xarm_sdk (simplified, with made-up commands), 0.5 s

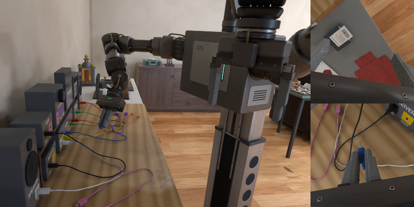R 497 -182 166, 52 43 -74, 64 -77 0, 11. L 413 397 414, 0 0 -100, -34 94 0, 110. Base. Camera 768 669 534, -49 -82 -29, -86 50 6
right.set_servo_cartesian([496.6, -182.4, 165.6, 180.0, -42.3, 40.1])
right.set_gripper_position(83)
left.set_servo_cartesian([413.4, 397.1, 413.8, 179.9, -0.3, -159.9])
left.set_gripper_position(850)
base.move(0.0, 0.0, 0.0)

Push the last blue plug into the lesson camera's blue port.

right.set_servo_cartesian([565.0, -252.2, 186.2, 179.9, -42.3, 3.9])
right.set_gripper_position(0)
left.set_servo_cartesian([413.4, 397.5, 413.7, 180.0, -0.3, -159.9])
